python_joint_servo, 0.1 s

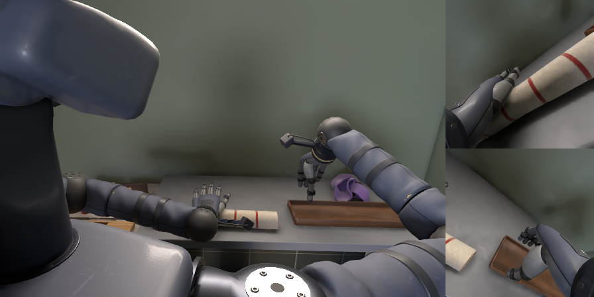R joints 84 63 -66 96 73 -76 26, 596 -350 954, 0 0 -100, 100 8 0, 69, tips 15 5 125, 21 89 126, 4 89 125, -12 89 121, -28 91 109. L joints 81 2 -99 97 13 -98 102, 569 -92 848, 53 4 -85, -85 -8 -53, 30, tips 55 -104 75, 27 -144 97, 4 -153 102, -17 -145 97, -40 -123 85. Torso joints 556. Base. Camera -140 -194 1320, 94 11 -33, 12 -99 2
right.servo_j([1.465, 1.103, -1.144, 1.672, 1.269, -1.326, 0.458])
right.gripper.move(0.069)
right.move_thumb(0.015, 0.005, 0.125)
right.move_index(0.021, 0.089, 0.126)
right.move_middle(0.004, 0.089, 0.125)
right.move_ring(-0.012, 0.089, 0.121)
right.move_little(-0.028, 0.091, 0.109)
left.servo_j([1.417, 0.026, -1.720, 1.697, 0.225, -1.716, 1.778])
left.gripper.move(0.030)
left.move_thumb(0.055, -0.104, 0.075)
left.move_index(0.027, -0.144, 0.097)
left.move_middle(0.004, -0.153, 0.102)
left.move_ring(-0.017, -0.145, 0.097)
left.move_little(-0.040, -0.123, 0.085)
torso.move(0.556)
base.move(0.000, 0.000, 0.000)

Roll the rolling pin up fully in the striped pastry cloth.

right.servo_j([1.464, 1.101, -1.145, 1.669, 1.269, -1.325, 0.457])
right.gripper.move(0.070)
right.move_thumb(0.015, 0.004, 0.125)
left.servo_j([1.400, 0.005, -1.743, 1.765, 0.215, -1.807, 1.809])
left.move_little(-0.040, -0.122, 0.085)
